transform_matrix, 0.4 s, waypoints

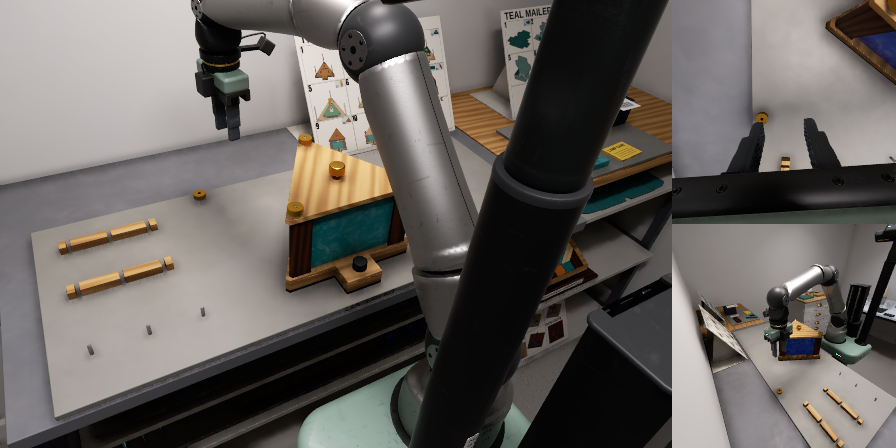R 622 114 187, 0 -1 -100, -99 -15 0, 41. Base. Camera -210 366 660, 66 -40 -63, -48 -88 6
matrix: 0.152 -0.988 -0.004 0.622 -0.988 -0.152 -0.005 0.114 0.005 0.004 -1.000 0.187; gripper: 0.041
base: 0.000 0.000 0.000

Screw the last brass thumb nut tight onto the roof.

matrix: 0.600 -0.800 0.001 0.657 -0.800 -0.600 0.001 0.164 0.000 -0.001 -1.000 0.118
